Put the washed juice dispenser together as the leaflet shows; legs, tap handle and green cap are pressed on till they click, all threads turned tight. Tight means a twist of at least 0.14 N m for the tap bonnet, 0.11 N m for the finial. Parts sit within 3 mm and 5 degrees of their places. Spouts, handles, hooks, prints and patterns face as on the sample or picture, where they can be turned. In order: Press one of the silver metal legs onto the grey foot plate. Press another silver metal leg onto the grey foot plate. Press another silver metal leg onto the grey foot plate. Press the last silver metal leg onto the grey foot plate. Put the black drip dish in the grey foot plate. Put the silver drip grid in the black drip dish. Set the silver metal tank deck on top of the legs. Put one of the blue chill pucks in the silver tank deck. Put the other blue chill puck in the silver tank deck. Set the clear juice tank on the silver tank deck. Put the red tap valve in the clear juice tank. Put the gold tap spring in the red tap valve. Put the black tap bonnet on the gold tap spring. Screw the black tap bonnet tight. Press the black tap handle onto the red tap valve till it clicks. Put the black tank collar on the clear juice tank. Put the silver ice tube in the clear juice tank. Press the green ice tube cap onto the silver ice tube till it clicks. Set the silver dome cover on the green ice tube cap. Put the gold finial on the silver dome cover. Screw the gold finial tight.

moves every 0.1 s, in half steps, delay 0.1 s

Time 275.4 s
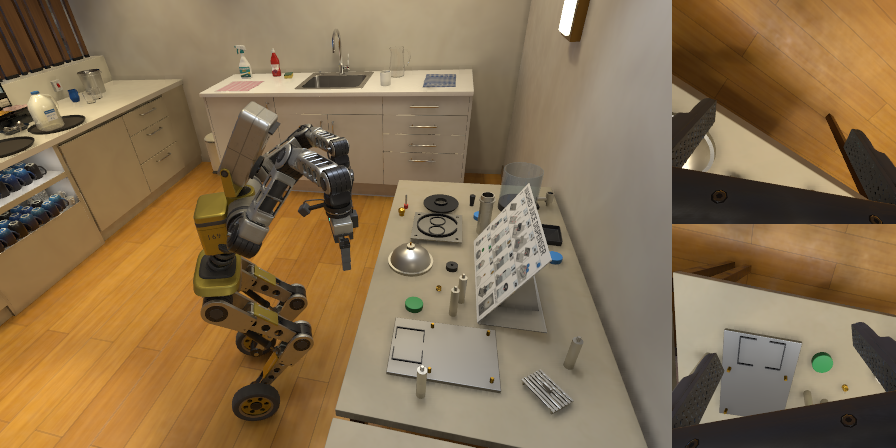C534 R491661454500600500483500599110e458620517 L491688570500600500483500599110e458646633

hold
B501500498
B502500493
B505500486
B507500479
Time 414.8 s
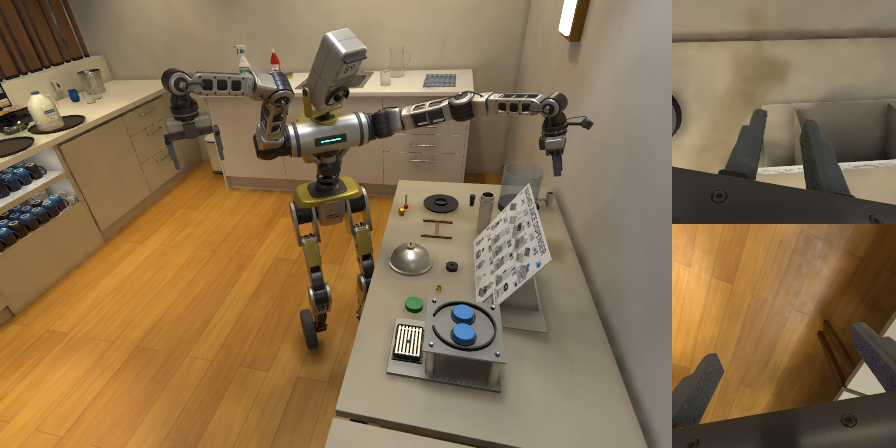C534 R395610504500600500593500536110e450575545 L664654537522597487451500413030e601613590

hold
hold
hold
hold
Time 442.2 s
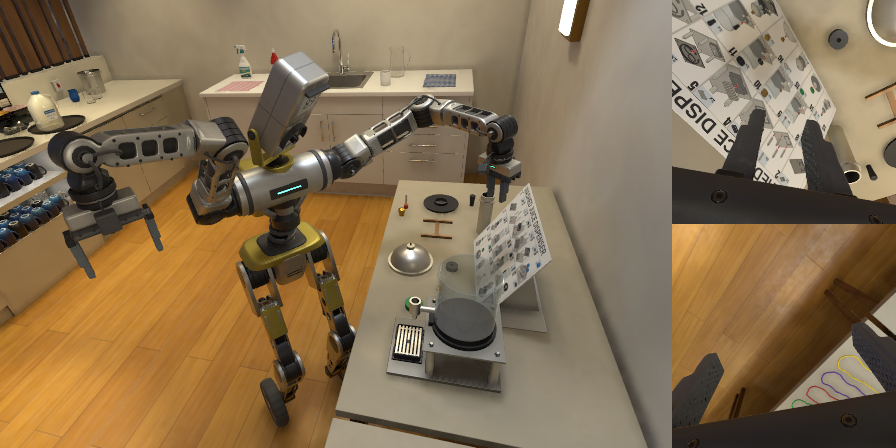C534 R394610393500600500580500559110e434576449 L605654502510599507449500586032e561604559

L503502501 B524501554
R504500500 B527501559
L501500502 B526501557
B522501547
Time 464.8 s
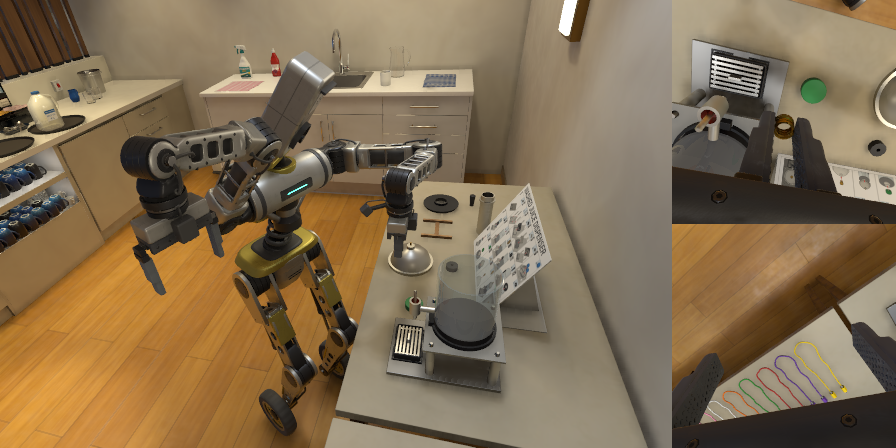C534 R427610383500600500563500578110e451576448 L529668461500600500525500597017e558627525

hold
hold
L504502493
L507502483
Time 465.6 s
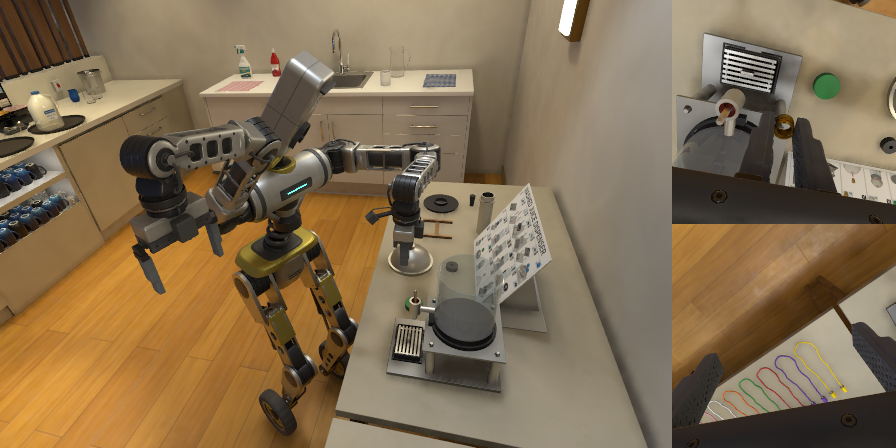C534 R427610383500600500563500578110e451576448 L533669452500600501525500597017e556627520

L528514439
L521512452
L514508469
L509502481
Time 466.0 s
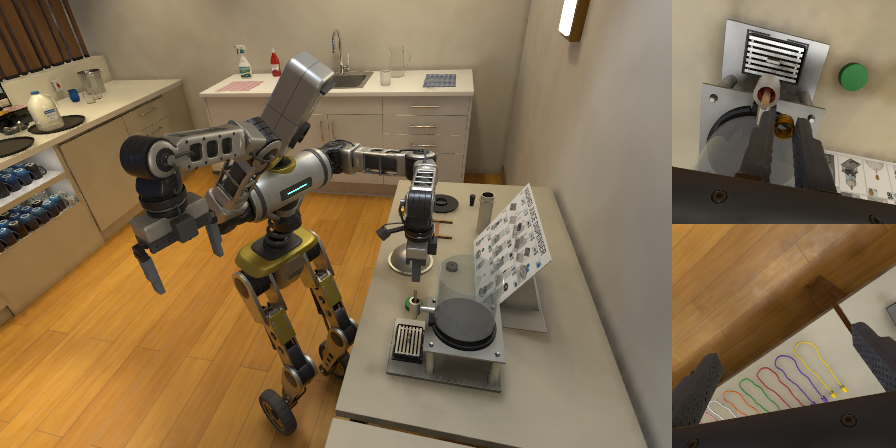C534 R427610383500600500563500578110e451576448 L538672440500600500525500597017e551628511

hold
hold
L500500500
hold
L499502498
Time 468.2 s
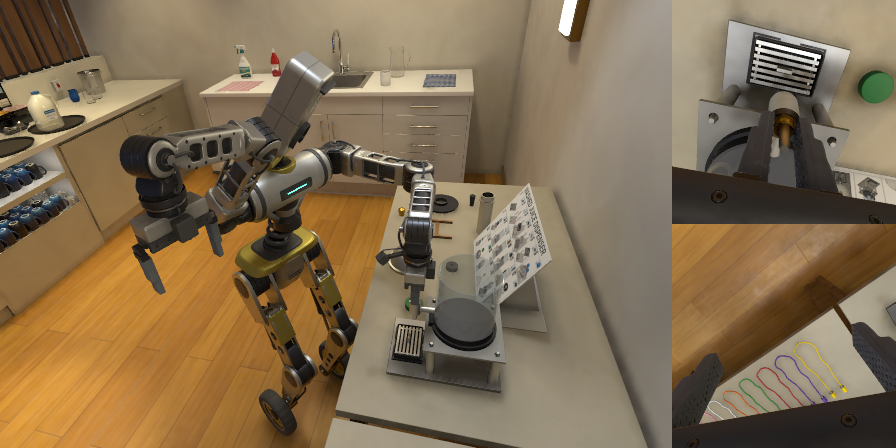C534 R427610383500600500563500578110e451576448 L536687436500600500525500597033e549635507

hold
L500494500
L500484500
L500468500
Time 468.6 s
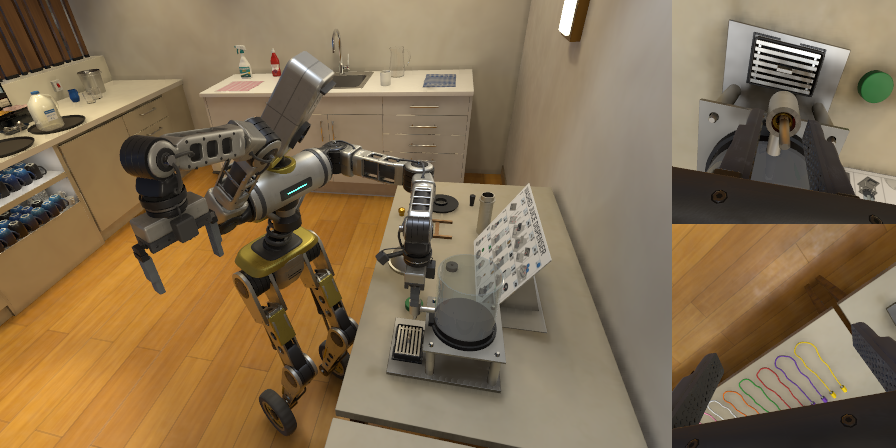C534 R427610383500600500563500578110e451576448 L536686436500600500525500597035e549635507

L500448500
L500440515499496498500
L502448543499488496500
L509466570498478494500
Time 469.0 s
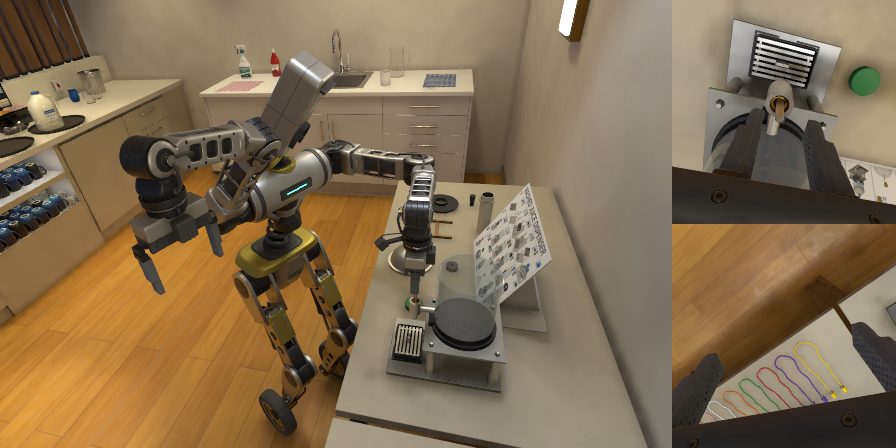C534 R426610383500600500563500578110e451576448 L536676439501600500523500597035e549630508

L519488592500468492500
L526508601501462489529
L535518602501458489500
L543522600502452487500
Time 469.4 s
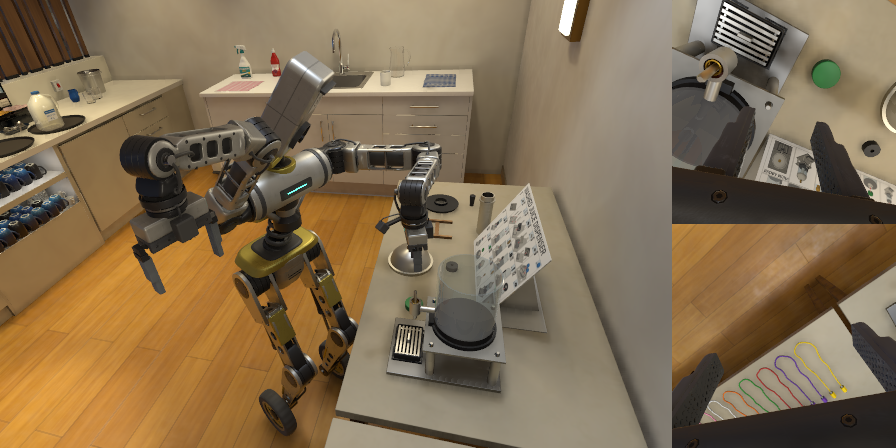C534 R427610383500600500563500578110e451576448 L541674459508600500498500600063e558628524

L548526598504448486500
L553530595506446486500
L559532591508444485500
L562536588509444487500
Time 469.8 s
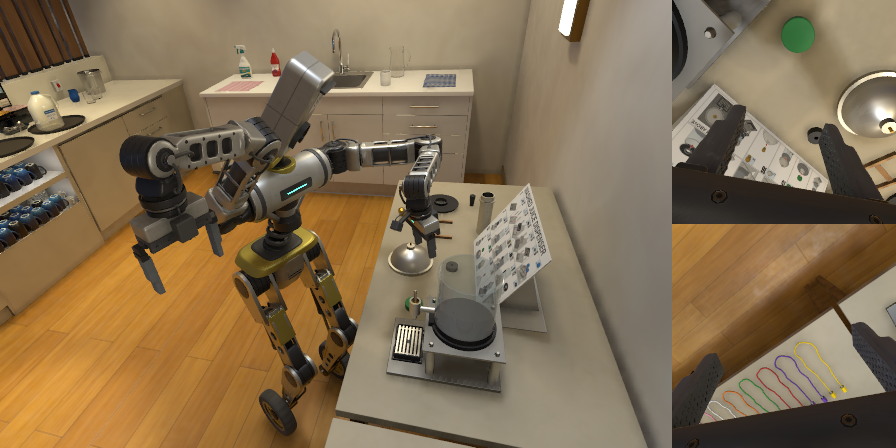C534 R427610383500600500563500578110e451576448 L552680480518598508459500591064e562631543

L565540583509444487500
L565544579511446488500
L566548572512448490500e498510536
L565558564512450490500
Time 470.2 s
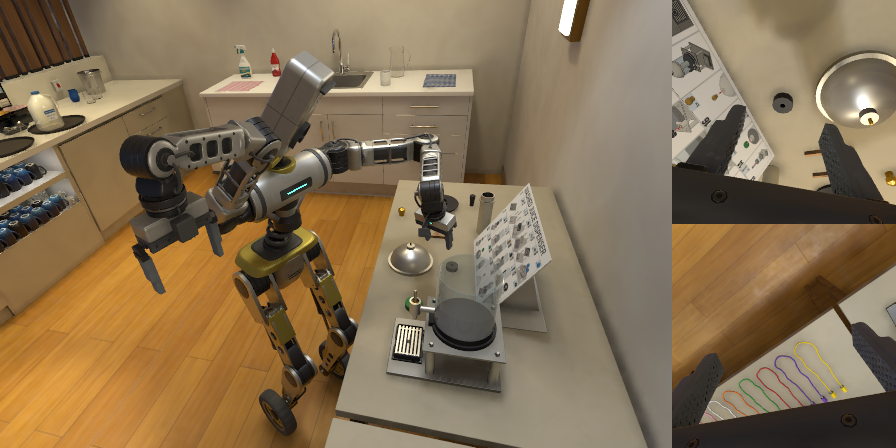C534 R427610383500600500563500578110e451576448 L566689498520595523425500566064e563634556

L563564556512454490500
L552572549513460494500
L541578538509466495500
L528574525507474496500
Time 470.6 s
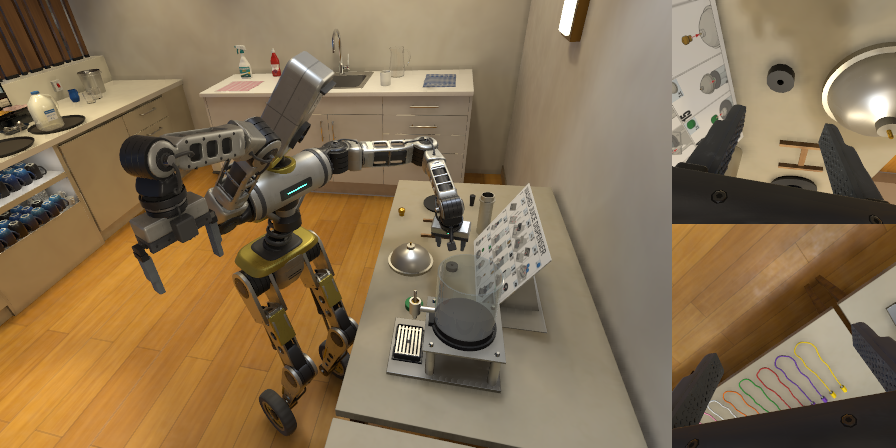C534 R427610383500600500563500578110e451576448 L579704510515591538407499538064e562638560

L516564518506482498500
L507548510502488499500
L504530505499494498500
L501516502
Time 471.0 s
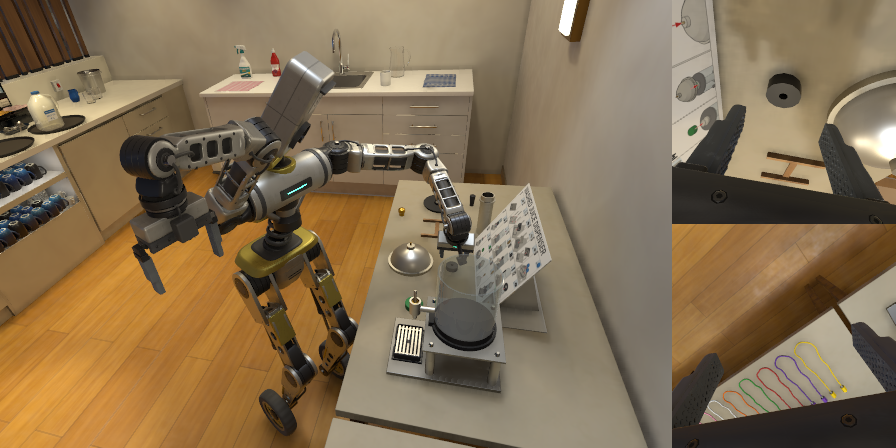C534 R427610383500600500563500578110e451576448 L582717514511590542403500525064e562644557

L500506500500500500500
hold
hold
L501508504
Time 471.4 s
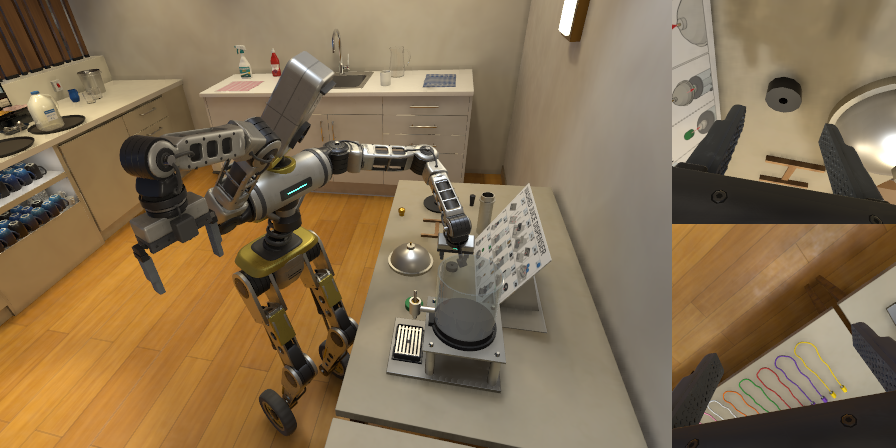C534 R427610383500600500563500578110e451576448 L582718514511590542403500525064e562645557

L503520510
L503536518
L505548524
L507552525
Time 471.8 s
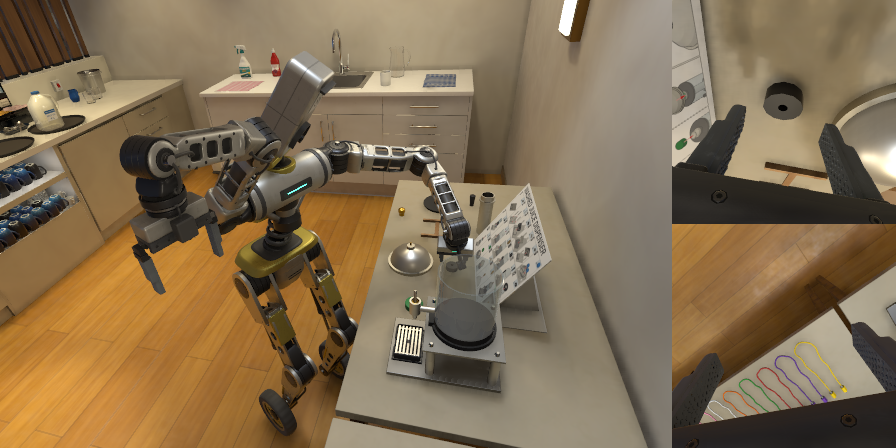C534 R427610383500600500563500578110e451576448 L583724516511590542403500525064e562647558

L507550523
L505536517
L502522512
L502510506
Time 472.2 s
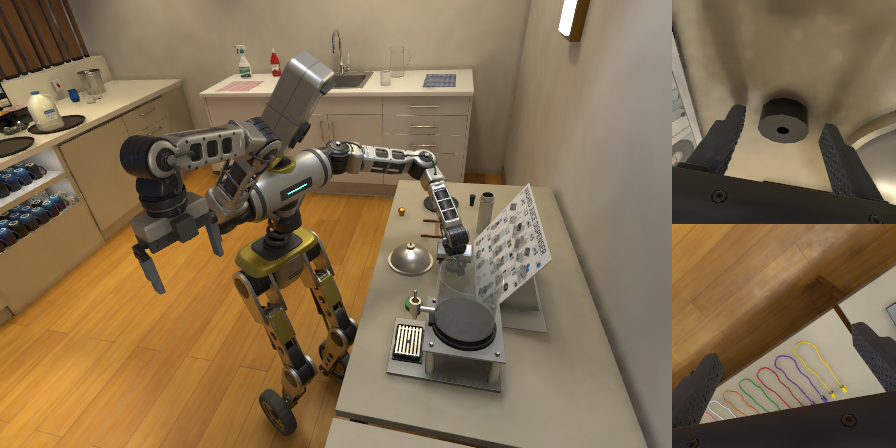C534 R427610383500600500563500578110e451576448 L584733521511590542403500525064e561650559

hold
hold
L499500498500500500460
L499500498500500500460
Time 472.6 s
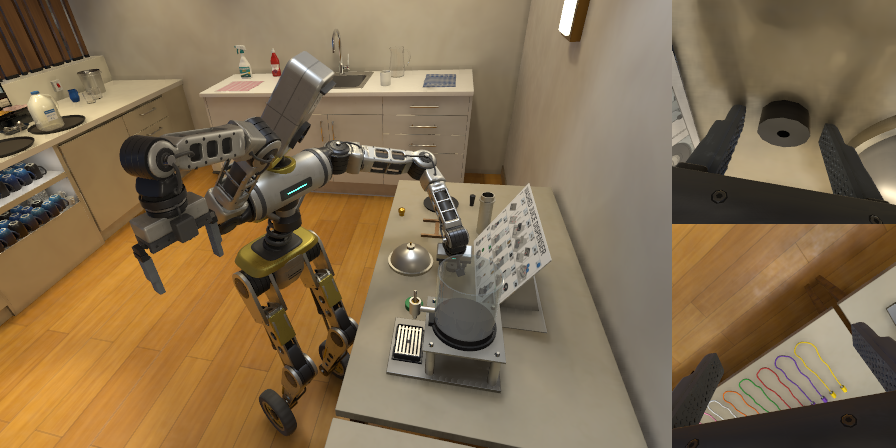C534 R427610383500600500563500578110e451576448 L584734521511590542403500525062e561651559

L500500500500500500460
L500500500500500500490
L500500500500500500490
L500500500500500500490
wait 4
L500490500
L498476501
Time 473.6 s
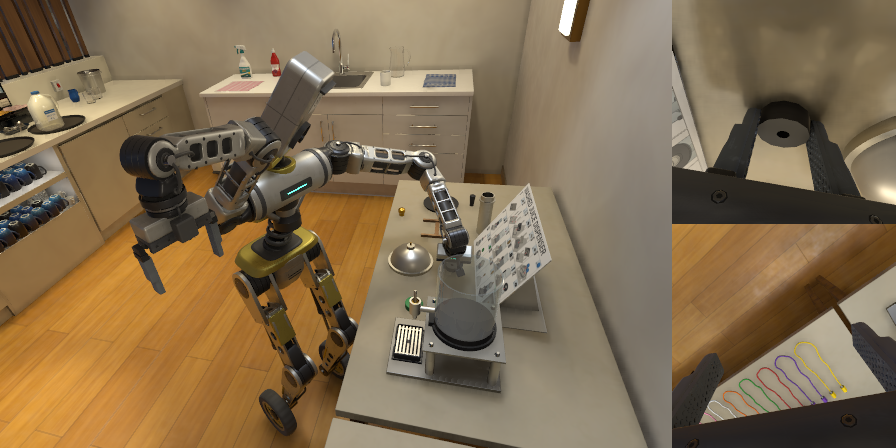C534 R427610383500600500563500578110e451576448 L584734521511590542403500525040e561651559

L493458498
L482446495500504500500
L456442486500508500500
L432444475500510500500
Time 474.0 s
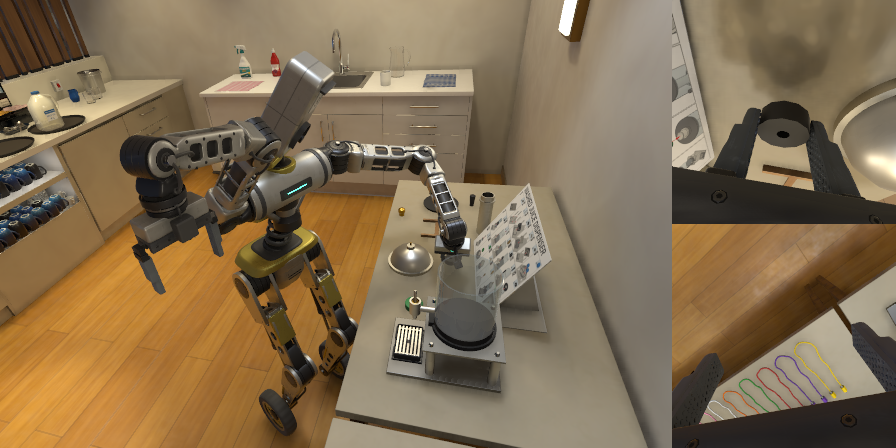C534 R427610383500600500563500578110e451576448 L581724520512590542404500527040e561647562

L420448463502514499500e505484482
L419450453502518501500e507484467
L423448446501520502500e507486452
L427448438501520502500e506488442
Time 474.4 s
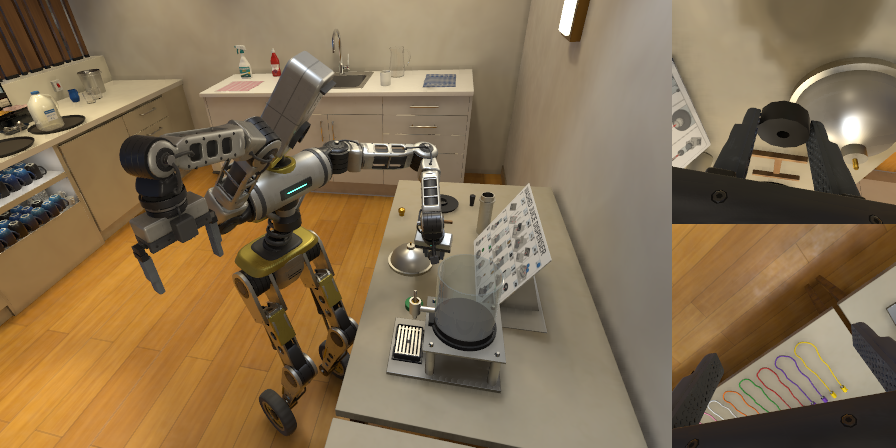C534 R427610383500600500563500578110e451576448 L564712511517590540408500538040e562644560

L434450432500520500500e504468422
L440450426500522500500e500444410
L447448422501522502500e491434409
L452446418501522502500e480434406
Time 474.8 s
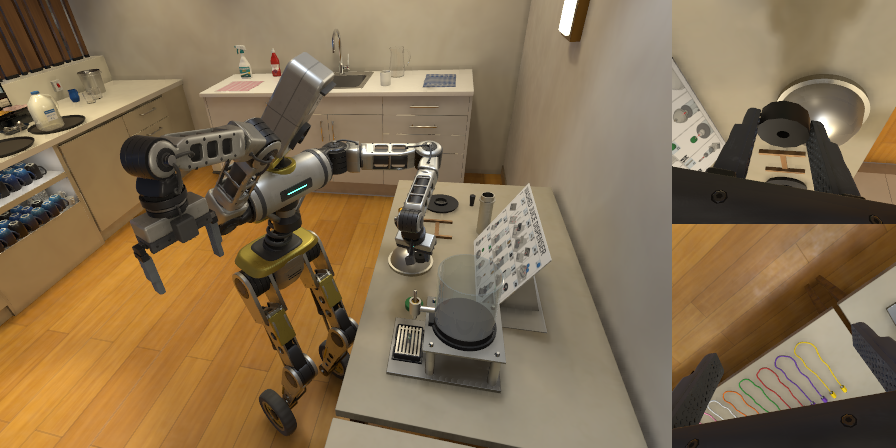C534 R427610383500600500563500578110e451577448 L550701496524590537415500553040e563636544

L461448413500522500500e473444410
L467448412500522500500e467450418
L474448407498520501500e460448422
L480450406498520501500
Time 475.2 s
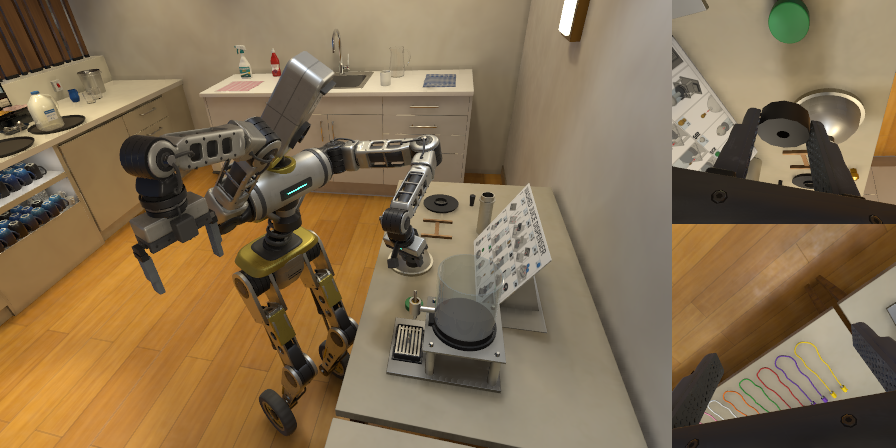C534 R427610383500600500563500578110e451576448 L541689477529590533425500566040e557623524

L488450403500518500500e452468431
L494452404500516500500e446466433
L499456406498514501500e446476437
L503462411498510501500
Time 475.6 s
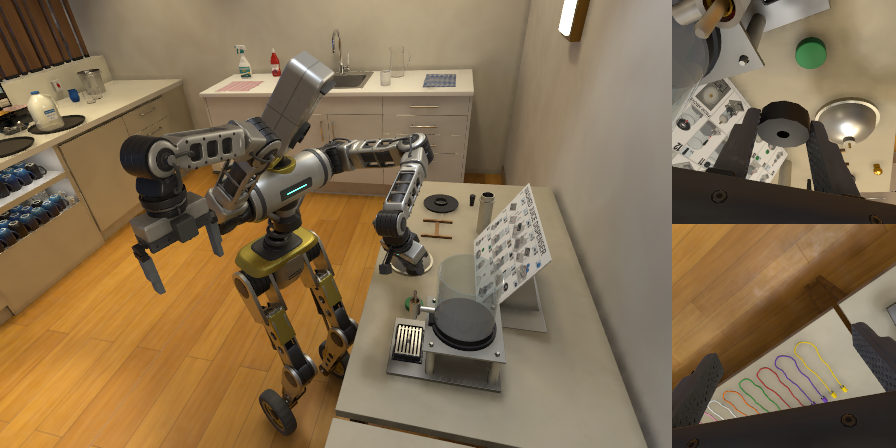C534 R427610383500600500563500578110e451577448 L539678456533590529434499575040e546615508

L503472426499508498500
L502480443499506498500
L501490462
L499496477
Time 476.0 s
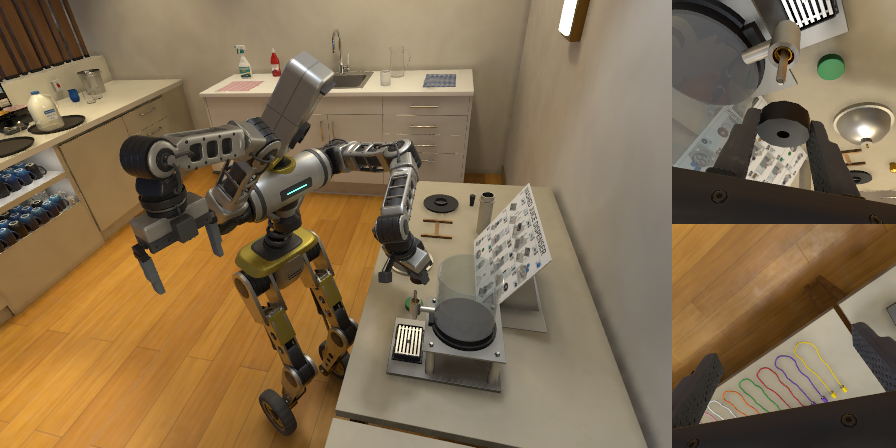C534 R427610383500600500563500578110e451577448 L539672441534590527438500579040e536614497

L498500488
L499500496
L500500500500502500500
hold
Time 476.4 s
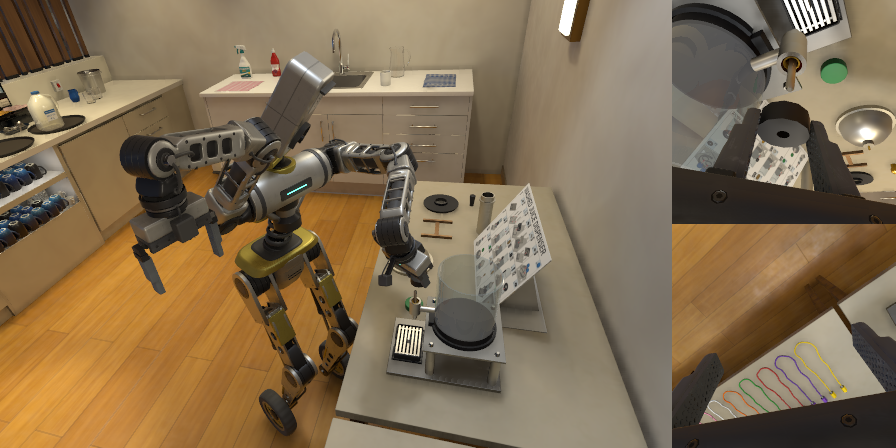C534 R427610383500600500563500578110e451577448 L539672438535590527439500579040e533615494

hold
Re504490501 L494506493
L488512489
L488528489
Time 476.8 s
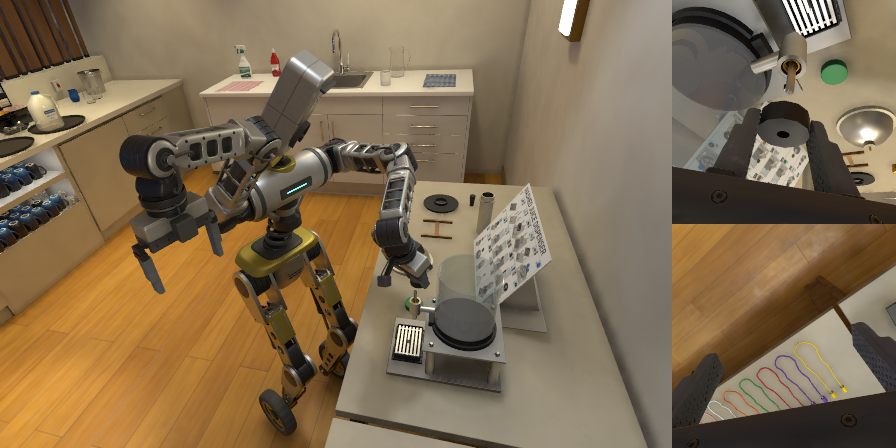C534 R427609383500600500563500578110e451576448 L538673438535590527439500579040e533615494

L494542493
L497542497
L499540498
L500534500
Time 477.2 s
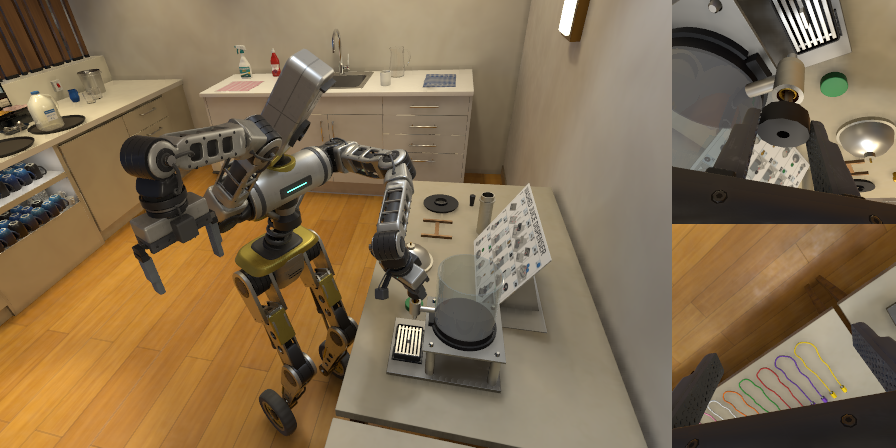C534 R427610383500600500563500578110e452575448 L537681436535590527439500579040e531619491

L500526500
L500520500
L500516500
hold
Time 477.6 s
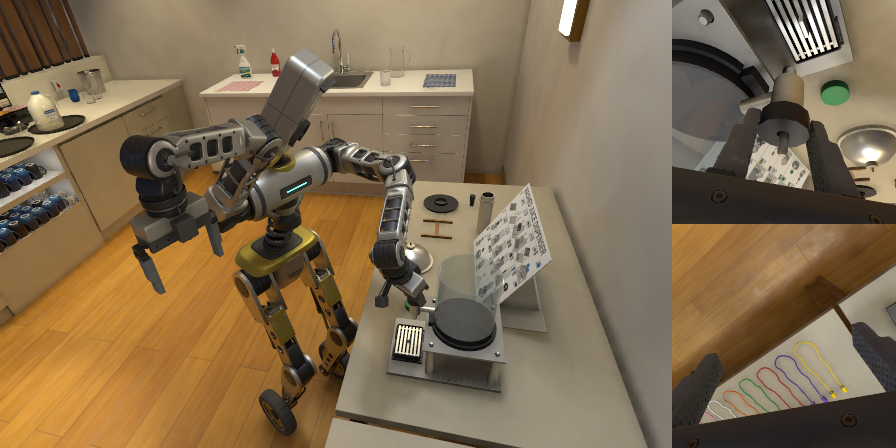C534 R427610383500600500563500578110e451575448 L537687436535590527439500579040e531622491

L500502500
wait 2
L500504500
L502506499500502500500
L502504499500518500500
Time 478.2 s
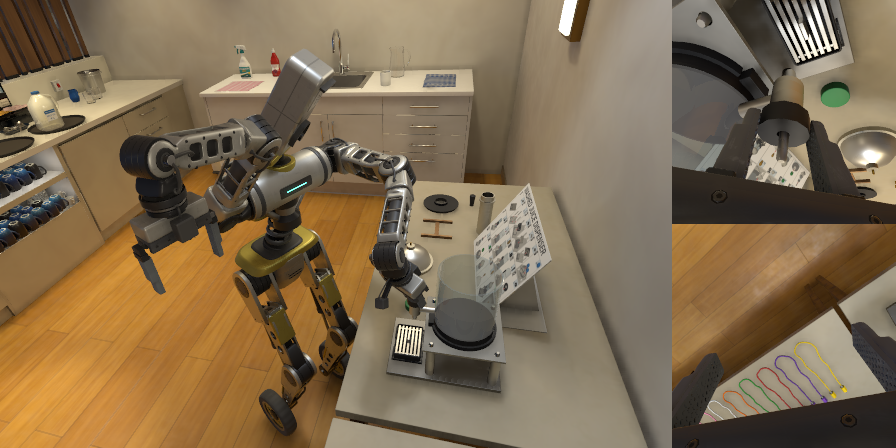C534 R427610383500600500563500578110e451575448 L537688436535590527439500579040e531623491

L502502499500540500500
L502502499500562500500
L501502498500578500500
L501502498500584500500
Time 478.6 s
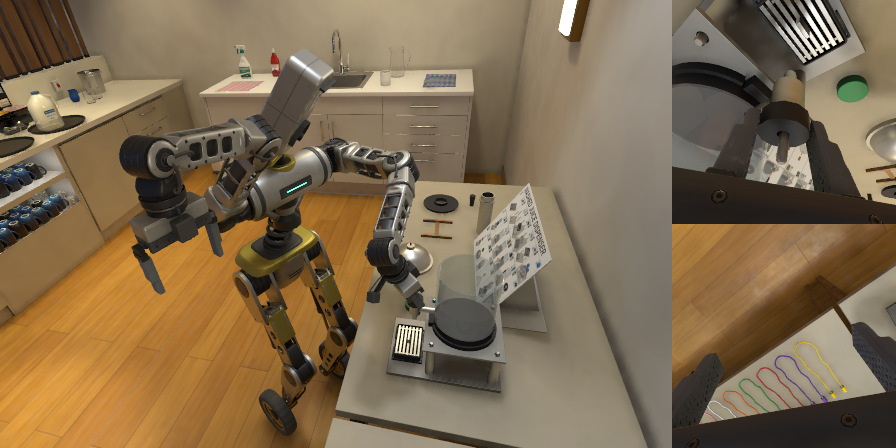C534 R426610383500600500563500578110e451575448 L537688436541590516463500593040e535621494

L501502498500584500500
L502502499500582500500
L502502499500582500500
L502502499500584500500
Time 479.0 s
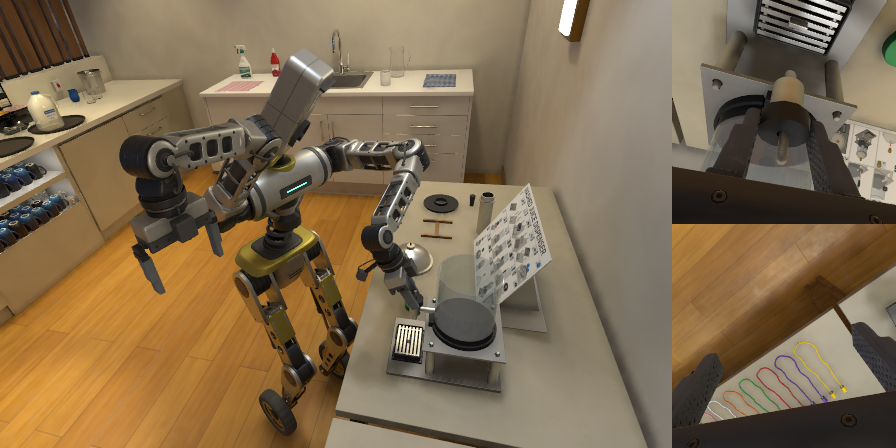C534 R427610383500600500563500578110e451575448 L537688436542590489526500597040e544616504

L502502499500584500500
L499502498500582500500
L499502498500580500500
L500502500500568500500e520502540
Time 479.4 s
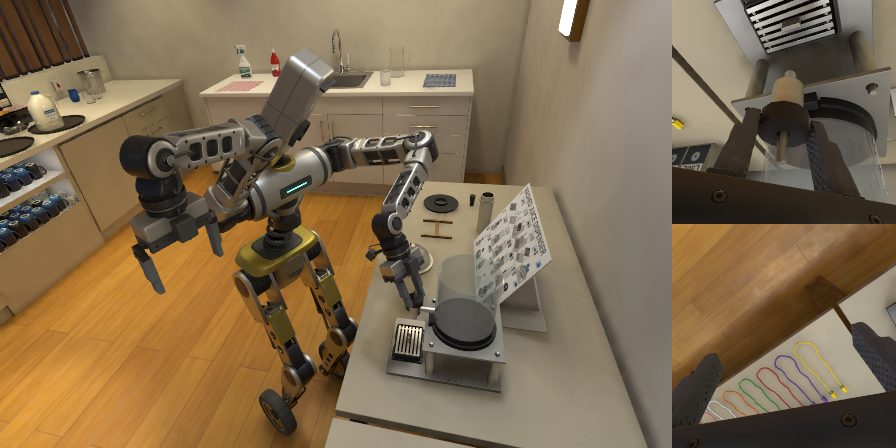C534 R427610383500600500563500578110e451575448 L537688436527590466578500562040e552616516

L502502499500550500510
L502502499500526500500
L502500499500508500500
hold
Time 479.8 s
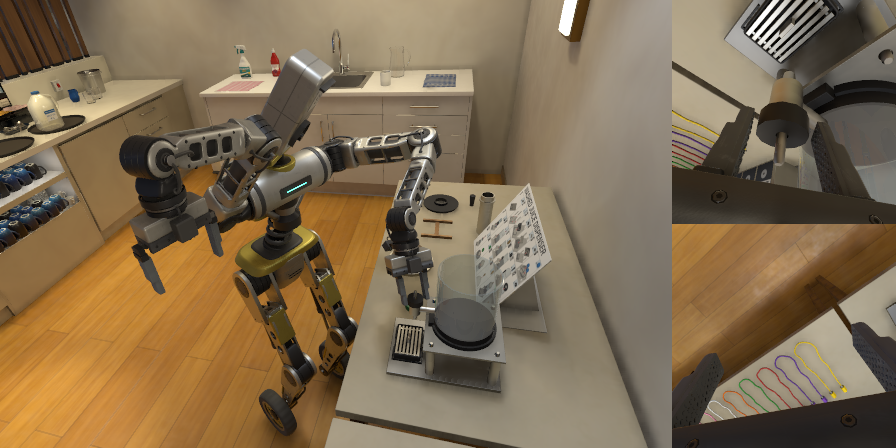C534 R427610383500600500563500578110e451575448 L537688436512590458596500528050e556617523

L500500500500496500500
L500500500500474500500
L500500500500448500500
L499500498500420500500
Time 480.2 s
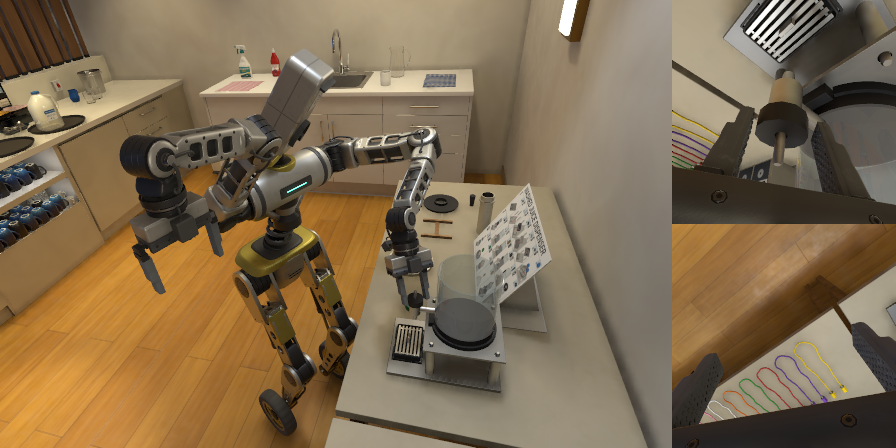C534 R427610383500600500563500578110e451575448 L537688436515590459594500535050e555617522

L502500499500400500500
L502500499500392500500
L501500502500390500500
L501500502500390500500
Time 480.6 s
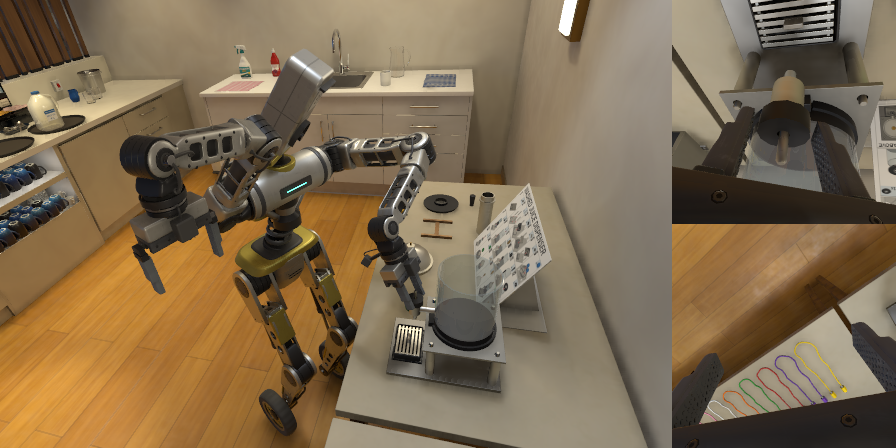C534 R427610383500600500563500578110e451575448 L537688435538590479549500587050e547616508

L501500502499390498500
L499500502499390498500
L499500502500394500500
L501500502500412500500
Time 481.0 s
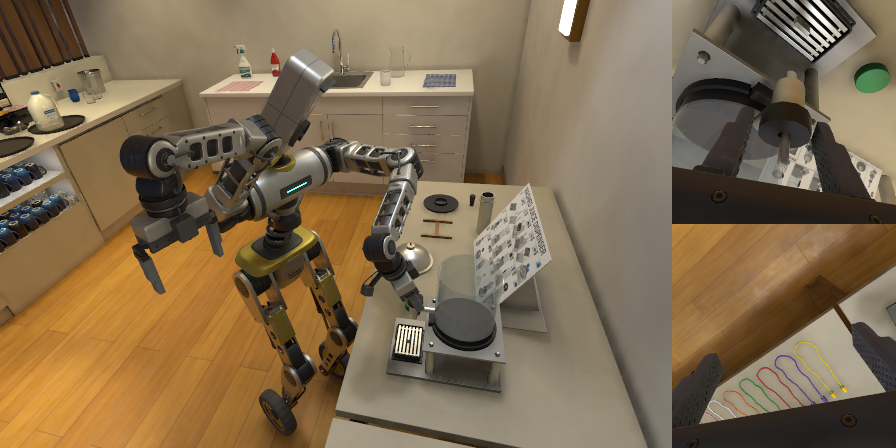C534 R427610383500600500563500578110e451575448 L537688436542590514468500595050e536621495

L500500500500434500487
L502500499499464498500
hold
hold
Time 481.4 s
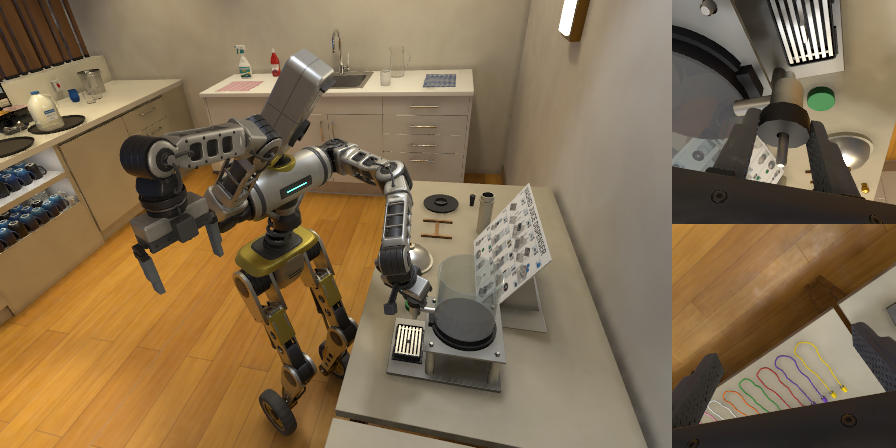C534 R427610383500600500563500578110e451575448 L537688436529590533426499567040e529626489

L502500499498506501500
L502500499498522501500
L502500499499544498500
L504500499499566498500
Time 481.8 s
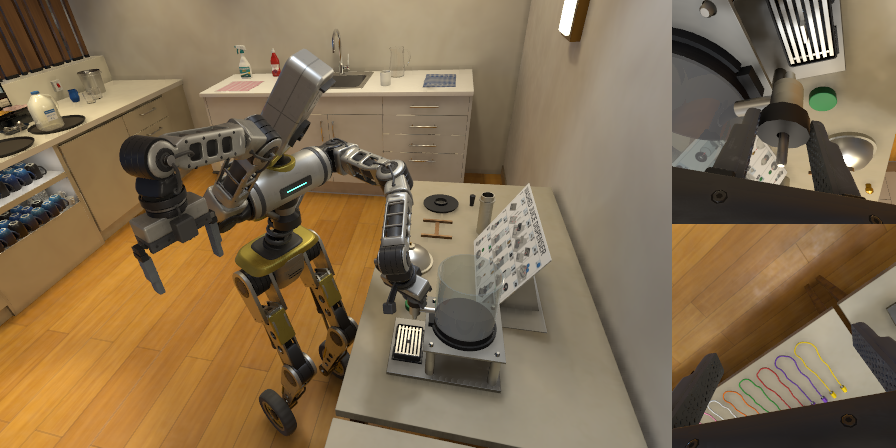C534 R427610383500600500563500578110e451575448 L537688436531590531430499572041e530625489

L504500499500582500500
L503500497498590501500e542466542
L501500498498592501500
L499500498501590502500
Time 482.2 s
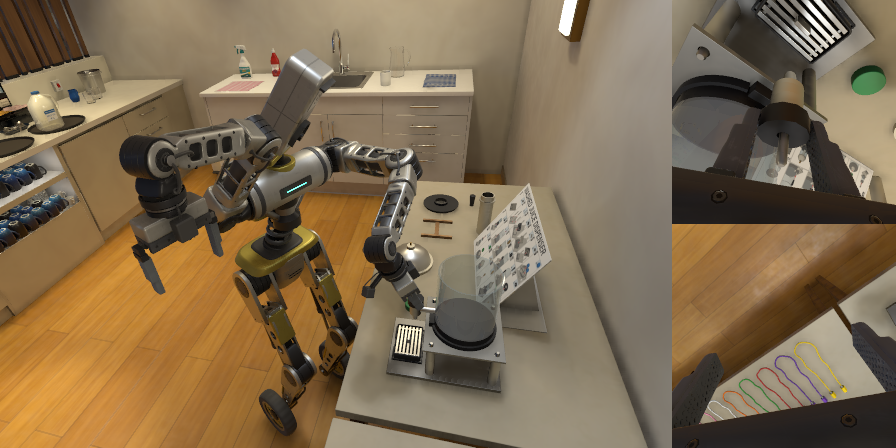C534 R427610383500600500563500578110e451575448 L537688436543590508482500598041e538619497

L499500498501590502500
L499500498500590500500
L500500500500590500500
L498500501500592500500
